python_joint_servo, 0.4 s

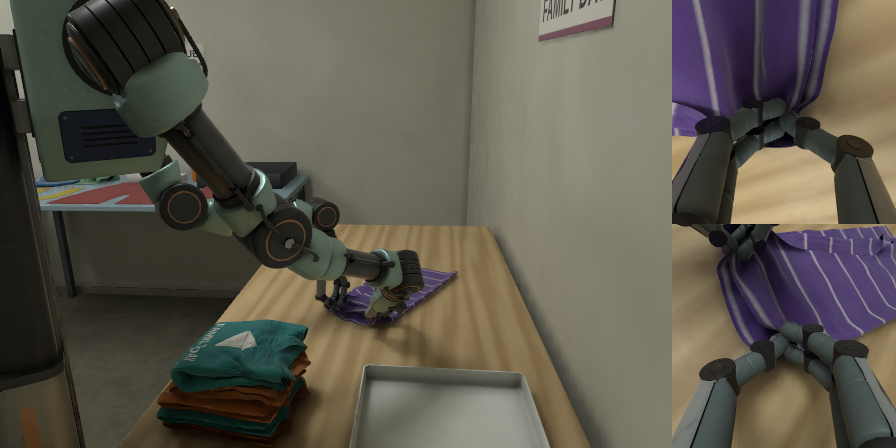R joints 28 -11 39 43 -56 -26, 577 38 38, 22 70 -67, 94 2 33, 0, tips 0 -4 144, 12 5 146, -12 7 146. L joints 17 -8 68 -7 -79 26, 525 166 16, 10 -2 -99, -92 -39 -8, 0, tips 0 5 142, 12 -7 145, -12 -6 145. Torso joints 856. Base. Camera -15 -889 565, 45 85 -28, 88 -47 -3
right.servo_j([0.497, -0.191, 0.674, 0.742, -0.975, -0.460])
right.gripper.move(0.000)
right.move_thumb(0.000, -0.004, 0.144)
right.move_index(0.012, 0.005, 0.146)
right.move_middle(-0.012, 0.007, 0.146)
left.servo_j([0.288, -0.145, 1.184, -0.124, -1.374, 0.452])
left.gripper.move(0.000)
left.move_thumb(0.000, 0.005, 0.142)
left.move_index(0.012, -0.007, 0.145)
left.move_middle(-0.012, -0.006, 0.145)
torso.move(0.856)
base.move(0.000, 0.000, 0.000)

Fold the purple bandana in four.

right.servo_j([0.499, -0.191, 0.670, 0.743, -0.974, -0.461])
right.move_thumb(0.000, 0.003, 0.141)
right.move_index(0.012, -0.002, 0.143)
right.move_middle(-0.012, -0.002, 0.142)
left.servo_j([0.308, -0.137, 1.148, -0.115, -1.361, 0.453])
left.move_thumb(0.000, -0.011, 0.133)
left.move_index(0.012, 0.008, 0.138)
left.move_middle(-0.012, 0.009, 0.138)
